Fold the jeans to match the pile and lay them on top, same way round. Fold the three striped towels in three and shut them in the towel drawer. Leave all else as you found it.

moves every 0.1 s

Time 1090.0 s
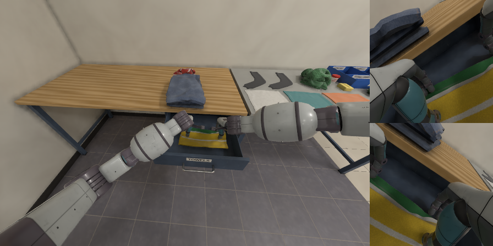C543 R556654385500600507508493599046t522525653i530591654m506591654e634539298 L505654391500600507492507401045t522475653i530409655m506409655e410622293 E505545

hold
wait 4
R500495500 L500496500
R501490501 L500490500
R501485501 L500484501
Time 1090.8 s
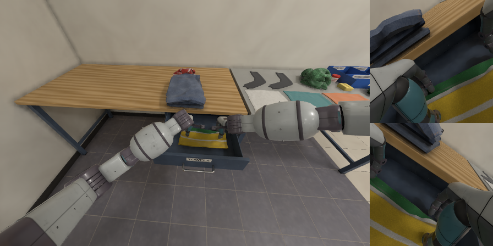C543 R557652385500600507508493599046t522525653i530591654m506591654e634538297 L505652391500600507492507401045t522475653i530409655m506409655e410621294 E505545

R500482501 L500481501500499499500
R500479501 L500480500
R501479500 L500480499
R502480498 L500479499
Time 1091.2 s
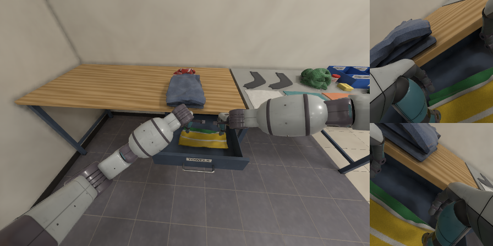C543 R557645386500600507508493599045t522525653i530591654m506591654e636533296 L505645392501600507493507401045t522475653i530409655m506409655e410620296 E505545

R502479498 L499479498e498492508
R501480497 L498479497e496492508
R501480496 L498480496
R501480495 L497480495
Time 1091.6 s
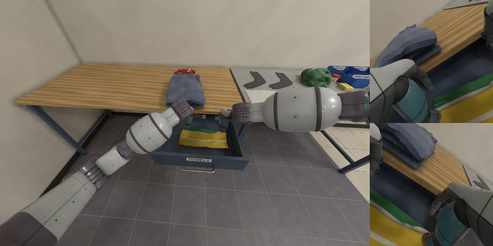C543 R557635384500600507508493599045t522525653i530591654m506591654e638527293 L504635390501600507493507401045t522475653i530409655m506409655e409617298 E505545

R503479495 L496479494
R503480493 L496480493
R502481493 L496481492
R502484494 L497484493
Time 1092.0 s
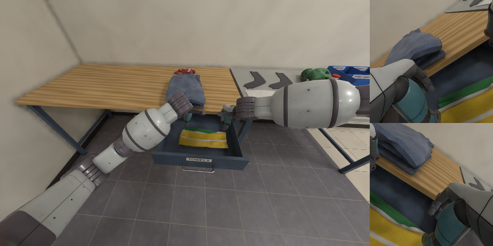C543 R558626382500600508508492599045t522525653i530591654m506591654e640522290 L502626387501600507493507401045t522475653i530409655m506409655e408615300 E505545

R501489495 L498489495
R501495498 L499495498
hold
hold
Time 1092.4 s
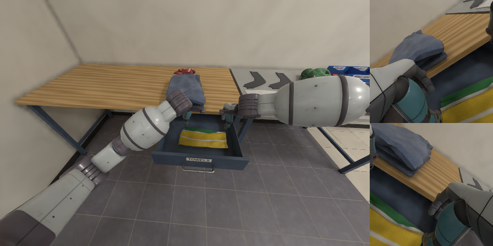C543 R559623381500600507508493599045t522525653i530591654m506591654e641520288 L502623386501600507493507401045t522475653i530409655m505409655e407614300 E505545

R500500500
R500498500 L500499499
R503491499500500499500 L499492498500501500500
R506483499500501499500 L498483496501501499500e495493504
